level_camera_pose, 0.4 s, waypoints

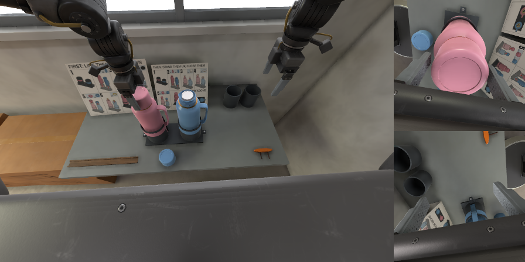R 274 331 402, 0 100 0, -1 0 -100, 110. L -224 383 369, 0 100 0, 0 0 100, 92. Base. Camera 693, 0 87 49, 100 0 0
R568583350500600500499500400110 L444596342500600500500500600092 B500500500

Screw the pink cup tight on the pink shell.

L444596342500600500429500570092
